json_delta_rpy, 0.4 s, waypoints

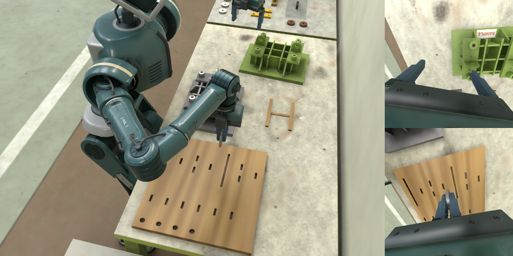R 386 -214 1003, 0 0 -100, 100 0 0, 6. L 359 440 1020, -1 1 -100, 93 -36 -1, 110. Base. Camera 500 -1037 1875, -17 68 -71, 97 25 0

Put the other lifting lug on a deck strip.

{"right": {"position": {"x": -59.3, "y": 140.8, "z": -2.3}, "rotation": {"roll": 0.3, "pitch": 0.1, "yaw": 0.0}, "grip": 0.00}, "left": {"position": {"x": 0.1, "y": -0.2, "z": -0.1}}, "base": {"forward": -0.1, "left": 0.0, "turn_left": 0.0}}
